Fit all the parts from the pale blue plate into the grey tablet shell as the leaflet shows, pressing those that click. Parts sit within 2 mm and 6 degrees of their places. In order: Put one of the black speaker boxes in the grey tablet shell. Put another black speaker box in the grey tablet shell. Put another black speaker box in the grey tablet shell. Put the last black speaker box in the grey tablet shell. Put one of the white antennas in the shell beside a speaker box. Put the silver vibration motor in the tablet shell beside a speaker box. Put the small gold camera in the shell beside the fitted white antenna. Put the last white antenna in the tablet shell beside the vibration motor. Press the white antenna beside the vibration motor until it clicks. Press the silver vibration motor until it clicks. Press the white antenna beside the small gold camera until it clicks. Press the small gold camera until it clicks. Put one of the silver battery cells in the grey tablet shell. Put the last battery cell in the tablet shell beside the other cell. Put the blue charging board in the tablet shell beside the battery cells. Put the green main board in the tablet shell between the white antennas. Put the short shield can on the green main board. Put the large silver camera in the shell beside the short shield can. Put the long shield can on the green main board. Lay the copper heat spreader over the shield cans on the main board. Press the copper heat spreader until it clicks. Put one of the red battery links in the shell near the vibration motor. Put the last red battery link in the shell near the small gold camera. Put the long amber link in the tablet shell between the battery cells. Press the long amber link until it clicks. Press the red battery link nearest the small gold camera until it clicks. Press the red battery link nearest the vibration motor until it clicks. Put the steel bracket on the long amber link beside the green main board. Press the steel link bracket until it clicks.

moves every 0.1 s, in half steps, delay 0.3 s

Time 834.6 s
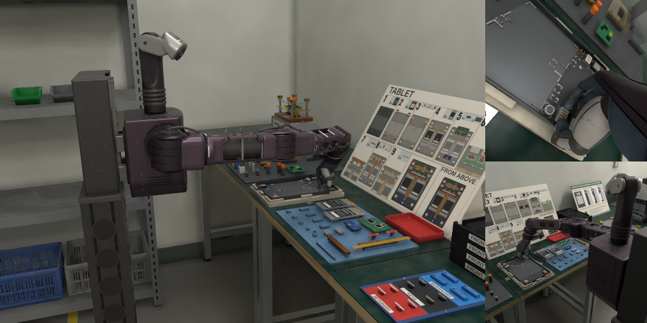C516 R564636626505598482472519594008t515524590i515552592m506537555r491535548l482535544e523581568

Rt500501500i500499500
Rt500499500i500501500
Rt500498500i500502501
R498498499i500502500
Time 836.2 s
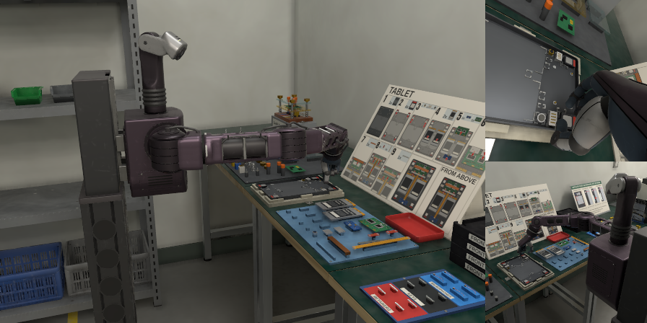C516 R564629626494600492512508599010t514523591i514555592m506537562r491534553l482533548e528576553

R497494496509536505500r500500501e502472479
R496494498509532505500
R498500499507524504500
R498506499504516502500
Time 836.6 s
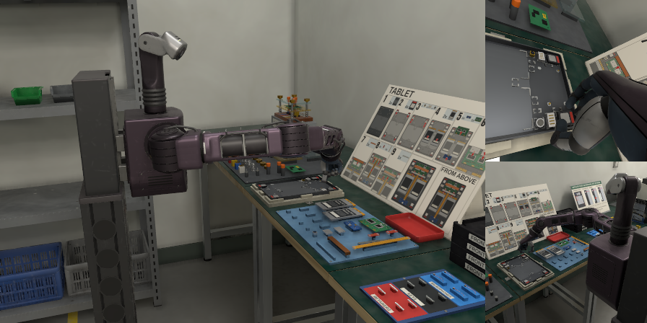C516 R564628625490599501537503593010t514523591i514555592m506537562r491534555l482533549e529572546

R498506499
hold
hold
R499500502
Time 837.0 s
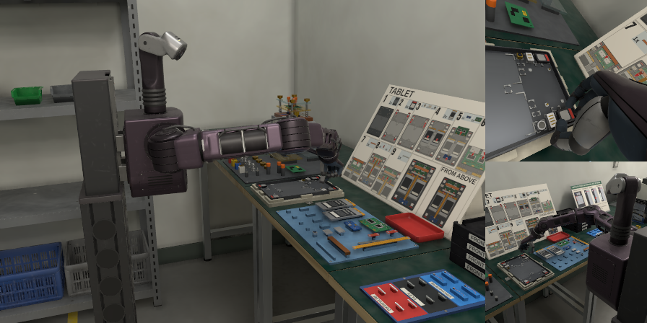C516 R564629625488599507551500586010t514523591i514555592m506537562r491534555l482533549e529569544

Rt511506502i500507503m499500506r500500501
Rt530519499i500527507m498509527r500498512l501499506
Rt538535490i501548501m497545543r498519539l497506525
Rt529545478i505554486m499581523r494563540l489534537
Rt507546471i507537482m500581494r494587510l483565518
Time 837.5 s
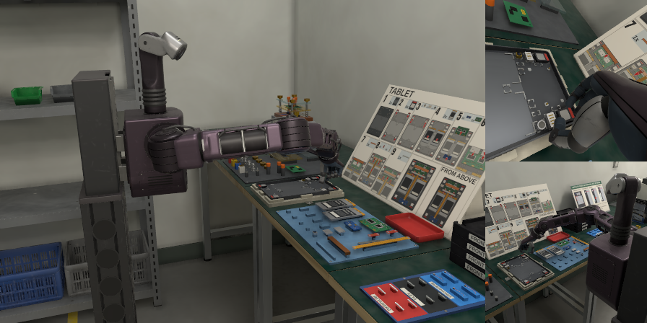C516 R564629625488599507551500586010t517524591i514557593m505537563r491534555l482533549e529569544

Rt494532478i507516487l486558499
Rt493515488i504503497m501509493r500523489l494529490
Rt495501501i499491509m500496503r500503498l498507495
Rt495488509i493466523m499465516r501482512l500497502
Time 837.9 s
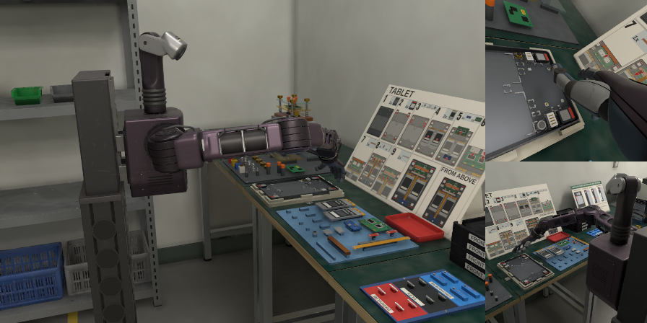C516 R564629625488599507551500586029t558577567i519618584m503620594r485605595l467580587e529569544

Rt489476512i492439523m500428502r503440508l506471510
Rt480466507i496435512m502423472r506422479l514442494
Rt474464497i499457501m502451458r505443460l514445473
Rt480476495i501481497r503478461l505468467
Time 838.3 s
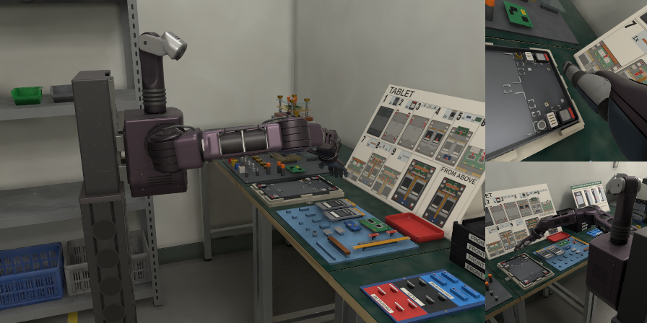C516 R564629625488599507551500586009t548579569i517599600m503602603r486605595l465593580e529569544

Ri500493498l504492479
Rt496496498i500495499m500499497r500500494l503499493
R497500501t497496499i500497499r500500498l501500496
R496508503t499499499i500499500l501501497
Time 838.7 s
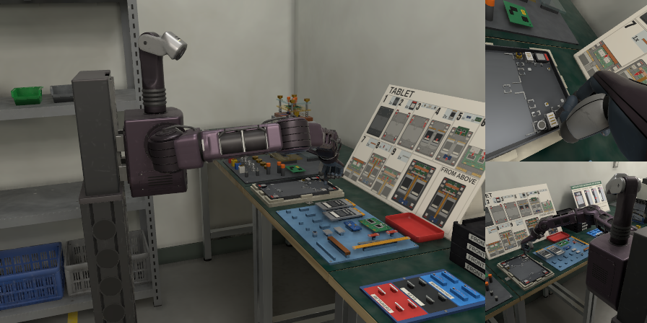C516 R564629625488599507551500586000t524543570i514545606m505537566r491535562l478533560e529569544

R496516503t499499499i500499500
R496520503t499499500
R497518501t499499500
R497516501
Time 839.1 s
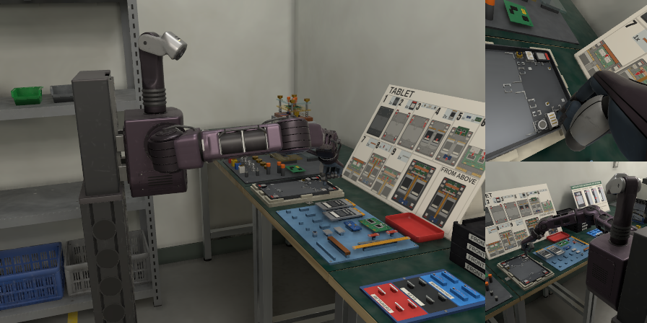C516 R564629625488599507551500586000t519538568i514540605m505536563r492534555l481532551e529569544

R496514503
R496518503
R496522503
R496528500
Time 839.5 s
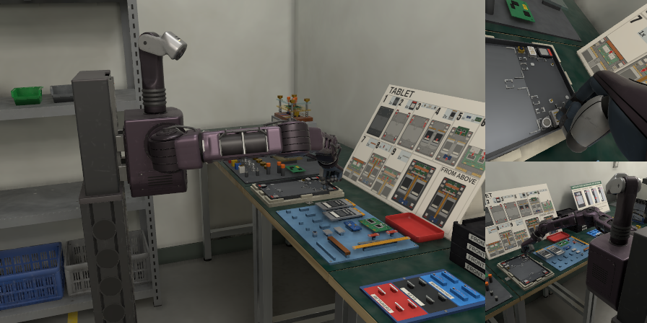C516 R564633625489599507551500586000t518537568i514540605m505536563r492534555l481533551e529571544

R494532499
Ri499504501
R494530499496500503500
R494520499
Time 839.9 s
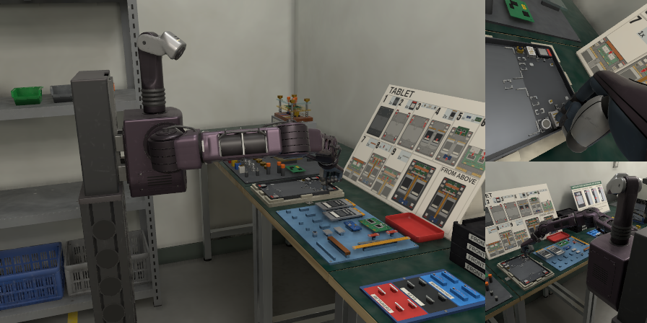C516 R565633626489599508551498586000t518537568i515537604m505536563r492534555l481533551e529572545

R493506496i499503501
R493494496i499504502
R491484495i499503501
R481484493i500502501e499474488
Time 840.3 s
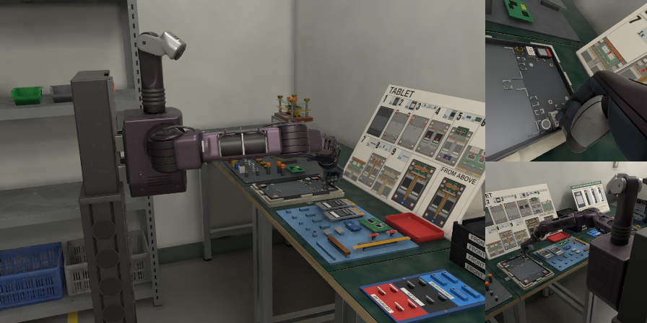C516 R565633626489599508552498586000t518537568i515538603m505536563r492534555l481533551e529572545

R472490488i500499500
R476496490
hold
hold
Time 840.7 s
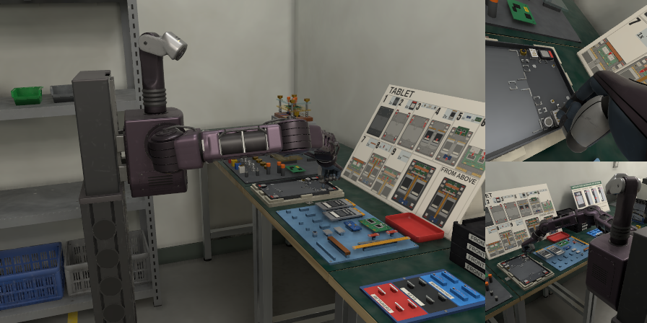C516 R562631624488599507551500586000t518537568i514542605m505536563r492534555l481533551e529569543

hold
hold
R496506503
R496512503
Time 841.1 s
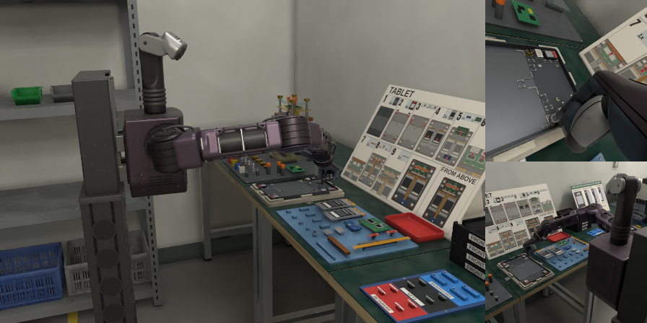C516 R560631623488599507551500586000t518537568i514541605m505536563r492534555l481533551e529567541

R497516501
R497514501
R496516500
R496522500
R496528500
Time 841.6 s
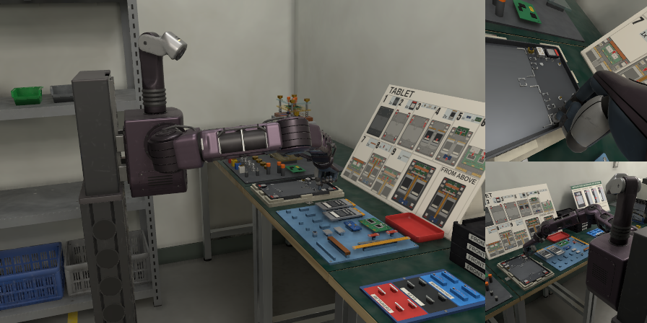C516 R560633623488599507551500586000t518537568i514540605m505536563r492534555l481533551e529568541

R496532500
R494534499
R495530497
R495518497
